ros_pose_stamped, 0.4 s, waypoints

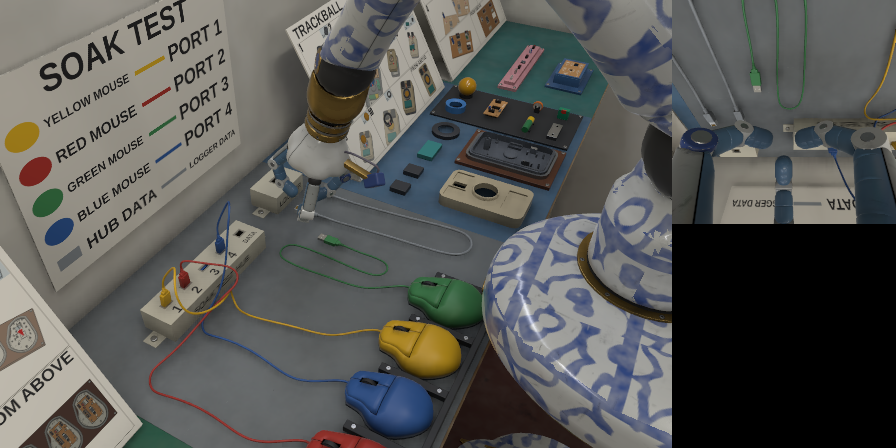R 527 13 107, 29 -1 -96, 49 86 14, 26, tips 0 -21 132, 18 10 132, -18 10 133. Base. Camera 131 616 675, 37 -66 -65, -87 -49 0
pose: {position: {x: 0.5272, y: 0.0125, z: 0.1074}, orientation: {x: 0.260, y: 0.954, z: 0.032, w: 0.143}}
gripper: {position: 0.0256}
thumb: {thumb_x: 0.0000, thumb_y: -0.0209, thumb_z: 0.1322}
index: {index_x: 0.0183, index_y: 0.0101, index_z: 0.1321}
middle: {middle_x: -0.0179, middle_y: 0.0100, middle_z: 0.1326}
base: {forward: 0.0000, left: 0.0000, turn_left: 0.000}

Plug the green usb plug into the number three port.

pose: {position: {x: 0.5042, y: -0.0339, z: 0.0477}, orientation: {x: 0.259, y: 0.952, z: 0.032, w: 0.162}}
gripper: {position: 0.0246}
thumb: {thumb_x: 0.0000, thumb_y: -0.0203, thumb_z: 0.1327}
index: {index_x: 0.0182, index_y: 0.0104, index_z: 0.1329}
middle: {middle_x: -0.0173, middle_y: 0.0101, middle_z: 0.1319}
base: {forward: 0.0002, left: 0.0005, turn_left: 0.000}
